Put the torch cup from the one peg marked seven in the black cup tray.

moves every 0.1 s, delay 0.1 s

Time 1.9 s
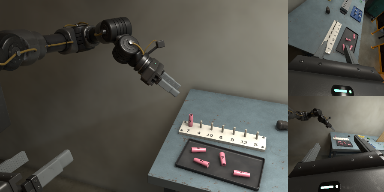C531 R459595359549507587581461457110e395634267 L529637485577560480486484402048e438614547

L505522508506492512500e531504481
L506522506506493512494e532508478
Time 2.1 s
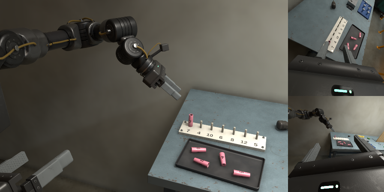C531 R459595359549507587581461457110e395634267 L530643487572569488495489401046e446610544

L507521504506493511500e531499479
L507519503507493511500e529485484
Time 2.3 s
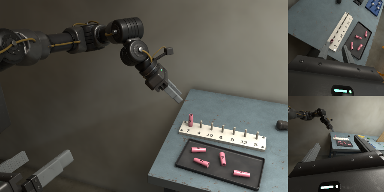C531 R459595359549507587581461457110e395634267 L531646488568573493499491400040e449611542

L507518504506493510500e525479486
L508517504505494509500e521480488
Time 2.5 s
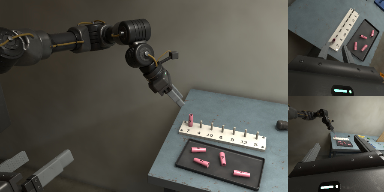C531 R459595359549507587581461457110e395634267 L532650489563578499504496400040e455609538

L508517503503496506500e515488489
L509516502502498503500e508493495
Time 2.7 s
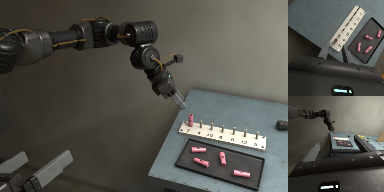C531 R459595359549507587581461457110e395634267 L534653490558581504508499400040e459604536

L506511501
hold
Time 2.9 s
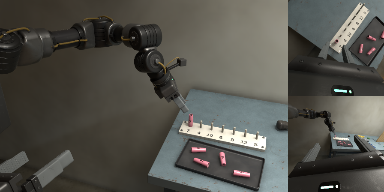C531 R459595359549507587581461457110e395634267 L536656490557582505509500400040e461603535

hold
L500500500
hold
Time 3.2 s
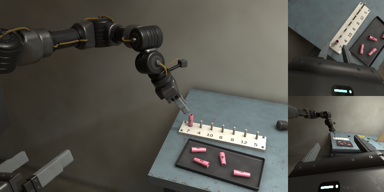C531 R459595359549507587581461457110e395634267 L536656490557582505509500400040e461603535

hold
L505509499500500500496
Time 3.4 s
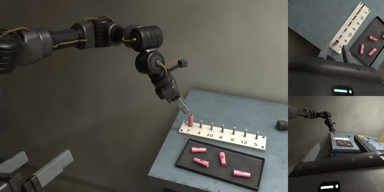C531 R459595359549507587581461457110e395634267 L536657490557582505509500400040e461603535

L510517498500500500492e503502497
L514524498
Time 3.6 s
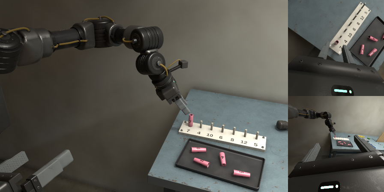C531 R458595359549507587581461457110e395634267 L538660490557582505509500400038e462604534

L516523500500500500493
L513520500
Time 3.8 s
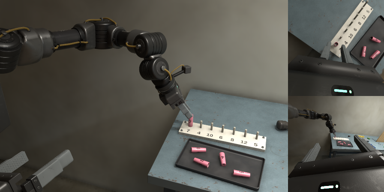C531 R459595359549507587581461457110e395634267 L540663490557582505509500400031e462604534

L509514500
L504506500
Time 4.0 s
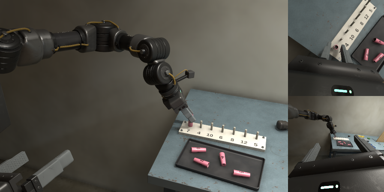C531 R459595359549507587581461457110e395634267 L543667490557582505509500400031e463606532

hold
L500500501
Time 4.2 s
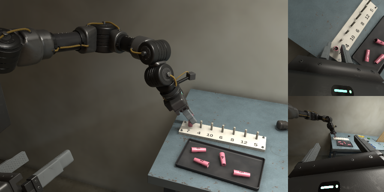C531 R459595359549507587581461457110e395634267 L543668490557582505509500400031e463607532

L500500501500500500480
hold
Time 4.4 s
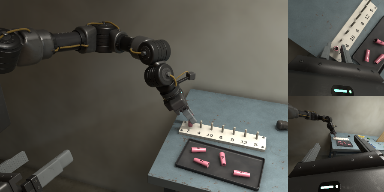C531 R459595359549507587581461457110e395634267 L543668490557582505509500400031e463607532

hold
hold
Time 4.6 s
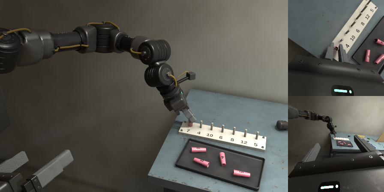C531 R459595359549507587581461457110e395634267 L543668490557582505509500400015e463607532

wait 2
L500492499
L500484499
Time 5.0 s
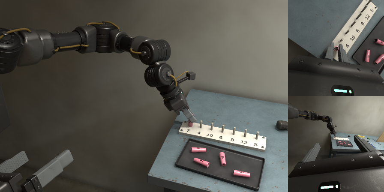C531 R459595359549507587581461457110e395634267 L543668490557582505509500400015e463607532

L500472499
L502467497
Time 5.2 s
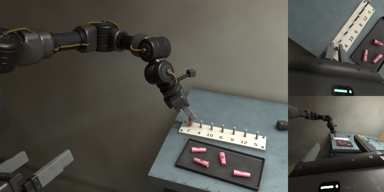C531 R459595359549507587581461457110e395634267 L543664490557582505509500400015e463606532

L510467484500502500500e516485487
L520473468500504500500e526481476
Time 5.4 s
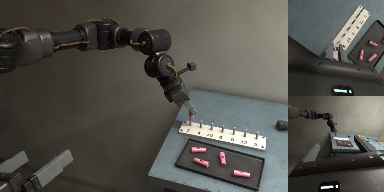C531 R459595359549507587581461457110e395634267 L544657489557582505509500400015e464604532

L528484456500505500500e532479467
L532493451500506500500e532487462
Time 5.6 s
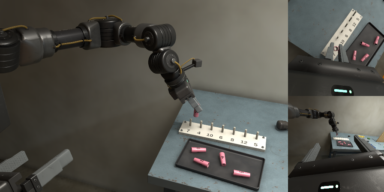C531 R458595359549507587581461457110e395634267 L548653482557582503505500400015e469600528

L533498450500506500500
L533500450500506499500
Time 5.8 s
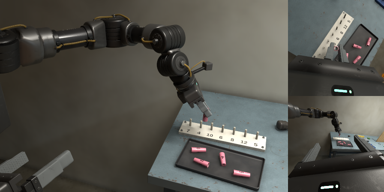C531 R459595359549507587581461457110e395634267 L555652473557582501501500400015e475597521

L532501451500505499500
L531503451500505499500
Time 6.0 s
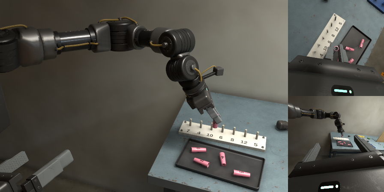C531 R459595359549507587581461457110e395634267 L561652463557582499498500400015e481597512

L528507456500505500500
L524513463500505500500
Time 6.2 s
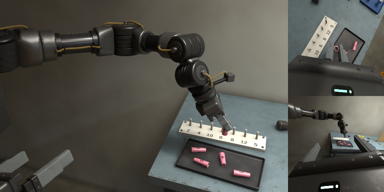C531 R459595359549507587581461457110e395634267 L568653452557582496494500400015e487598499

L517520474500504499500
L511524483500503499500
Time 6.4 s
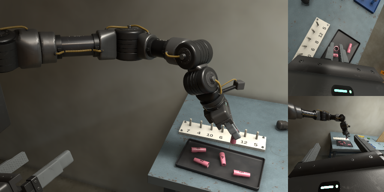C531 R459595359549507587581461457110e395634267 L571655447556582495491500400015e489598495

L505524492
L501519497
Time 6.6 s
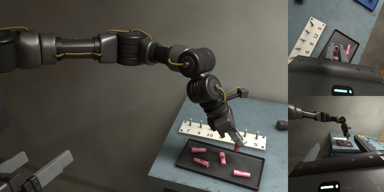C531 R459595359549507587581461457110e395634267 L573660444557582494490500401015e490600491

L500512500
hold
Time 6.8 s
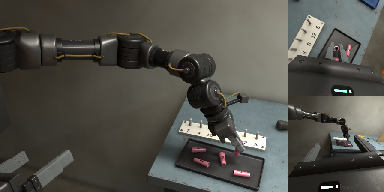C531 R459595359549507587581461457110e395634267 L573663444557582494489500401015e490602491

hold
hold
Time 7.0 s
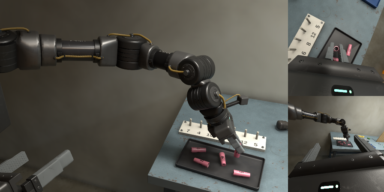C531 R459595359549507587581461457110e395634267 L573664444557582494489500401015e489603491

L499505500
L499511500
L500514500
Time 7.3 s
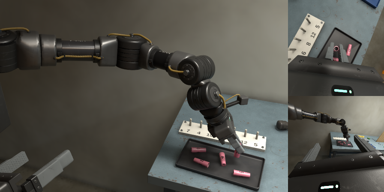C531 R459595359549507587581461457110e395634267 L573665444557582494489500401015e489604491

L500512500
L500509500
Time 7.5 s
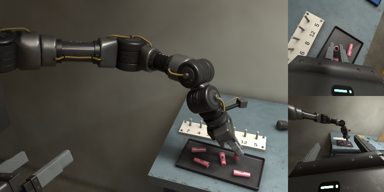C531 R459595359549507587581461457110e395634267 L573667444557582494489500401015e489605491

L499506500500501500521
hold
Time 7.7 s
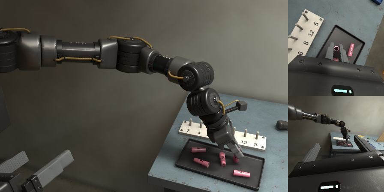C531 R459595359549507587581461457110e395634267 L573669444557582494489500401015e489606490

hold
hold
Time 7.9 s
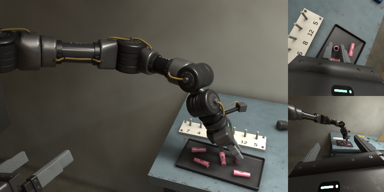C531 R459595359549507587581461457110e395634267 L573670444557582494489500401036e489606491

L499498500
L495491501
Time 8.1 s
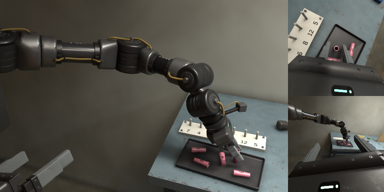C531 R459595359549507587581461457110e395634267 L573670444557582494489500401036e489606491

L489480502
L483467502
